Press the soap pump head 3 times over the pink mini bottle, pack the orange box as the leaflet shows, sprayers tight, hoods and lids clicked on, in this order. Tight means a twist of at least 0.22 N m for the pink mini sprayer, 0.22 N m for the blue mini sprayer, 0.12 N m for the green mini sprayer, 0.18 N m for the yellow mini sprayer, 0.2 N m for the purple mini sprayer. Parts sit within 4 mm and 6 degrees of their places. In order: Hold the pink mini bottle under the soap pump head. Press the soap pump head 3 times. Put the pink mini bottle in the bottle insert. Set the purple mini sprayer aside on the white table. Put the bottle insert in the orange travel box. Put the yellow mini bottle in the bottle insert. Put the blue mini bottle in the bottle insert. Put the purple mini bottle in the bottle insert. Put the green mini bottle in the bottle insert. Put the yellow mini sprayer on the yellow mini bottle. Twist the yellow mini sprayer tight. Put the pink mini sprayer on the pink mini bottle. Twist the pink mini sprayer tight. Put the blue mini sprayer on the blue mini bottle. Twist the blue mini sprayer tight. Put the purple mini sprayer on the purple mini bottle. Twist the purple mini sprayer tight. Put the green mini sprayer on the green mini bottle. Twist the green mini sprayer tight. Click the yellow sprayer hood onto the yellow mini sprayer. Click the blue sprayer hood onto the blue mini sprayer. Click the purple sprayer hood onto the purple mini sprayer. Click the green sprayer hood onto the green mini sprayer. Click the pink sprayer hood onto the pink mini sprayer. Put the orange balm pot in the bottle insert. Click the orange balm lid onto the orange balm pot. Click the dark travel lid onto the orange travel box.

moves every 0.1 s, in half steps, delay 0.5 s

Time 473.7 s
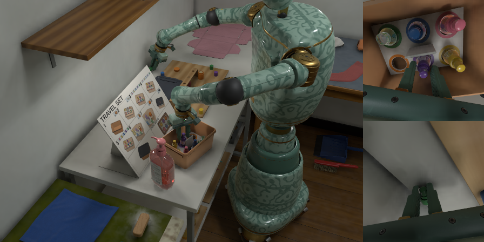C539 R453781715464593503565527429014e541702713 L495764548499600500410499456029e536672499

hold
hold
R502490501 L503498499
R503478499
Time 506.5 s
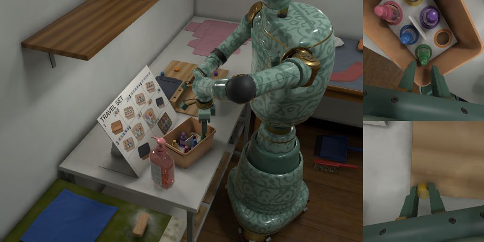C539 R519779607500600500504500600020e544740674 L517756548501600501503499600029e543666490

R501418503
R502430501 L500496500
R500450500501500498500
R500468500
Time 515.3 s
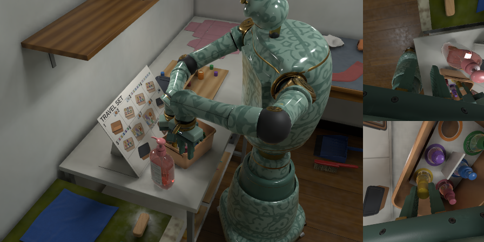C539 R487763536500600501600500498020e503712606 L498720474500600500428500569029e554652429

hold
R500502500500500500515
R500502500500500500509
R500498500
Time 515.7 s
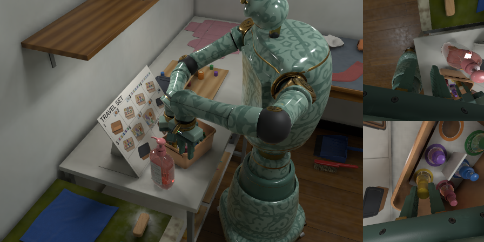C539 R487764536500600501600500498020e503713606 L498720474500600500428500569029e554652429

R502488501
R502476501
R502458501
R500442504500498500500
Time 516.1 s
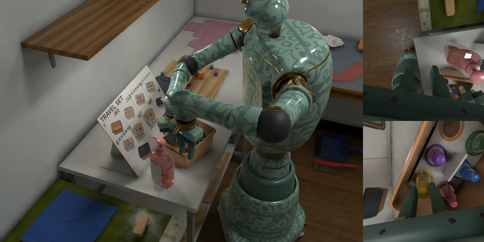C539 R487765536500600501600500498035e503713606 L498721474500600500428500569029e554652429

R502438514500496500500
R505444531500494500500
R510464554500492500500
R512486575501492498500e498498572
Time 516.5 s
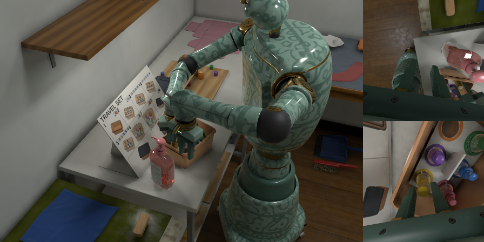C539 R487763536500600501600500498029e502712606 L498720474500600500428500569029e554652429

R515504592501492498500e508512588
R515514603501492498500e519514598
R515516605501490498500e528514603
R517518606502490501503e535514602
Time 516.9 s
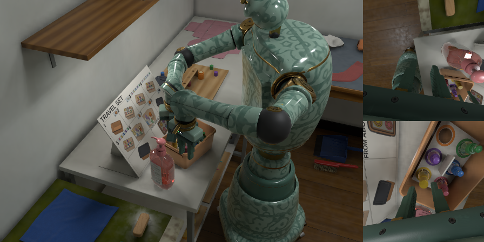C539 R488749540499600500600501502029e498703614 L498721474500600500428500569029e554652429

R517518606502492501500e542512601
R515518605501492498500
R515518607501490498500
R515518607503490499500
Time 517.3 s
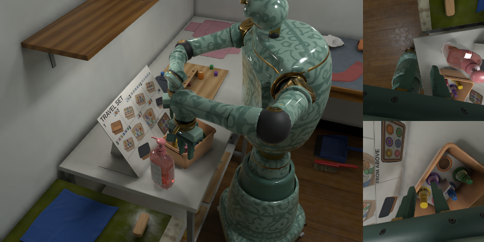C539 R490750558500600500600500507029e500705629 L498720474500600500428500569029e554652429

R511516605503492499500
R501514603500492500500
R490514602500492500500
R481514602502490501500
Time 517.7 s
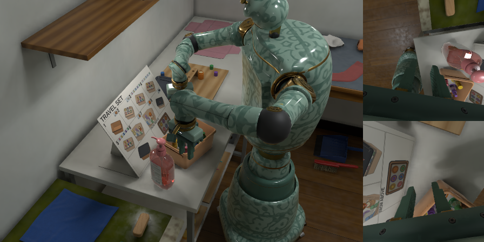C539 R494754580499600500599501514032e510707651 L498721474500600500428500569029e554652429

R473512600502490501500
R467510600500492500500
R467510600500492500500
R467512600500490500500
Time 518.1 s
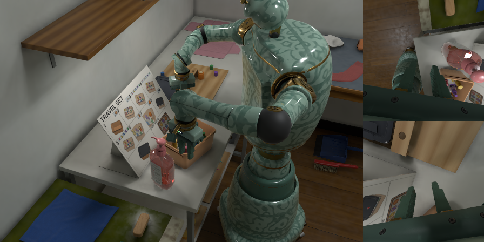C539 R496757603500600500598500520032e525705670 L498720474500600500428500569029e554652429

R466512601500490500500
R466510601502492501500
R467510600501492503500
R467512600501490503503
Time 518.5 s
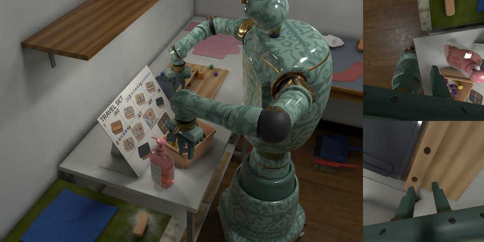C539 R489760628500600500596500528032e539697683 L498720474500600500428500569029e554652429

R467510600502490501500
R465510599500492500500
R465512599499492502500
R465512599501492503500
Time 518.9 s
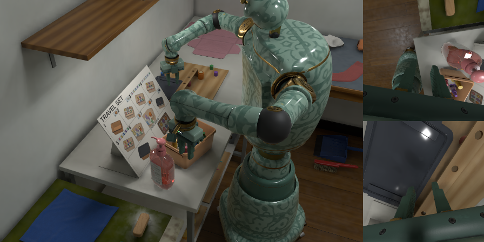C539 R483763648501600500594499533032e544694686 L498720474500600500428500569029e554652429

R471510588502492501500
R473508574502492501500
R481506553
R489504532502498501500
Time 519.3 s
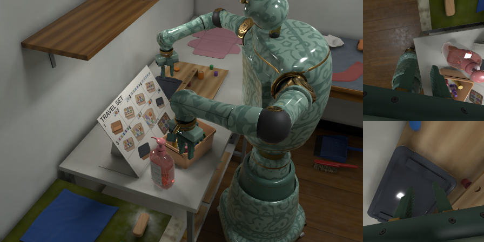C539 R475766673501600500591500541035e544694686 L498720474500600500428500569029e554652429

R493500514502498501500
hold
R501500498
hold
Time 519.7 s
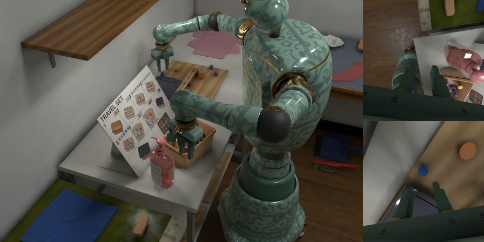C539 R470768690501600499589500545035e540697683 L498720474500600500428500569029e554652429

hold
hold
hold
hold
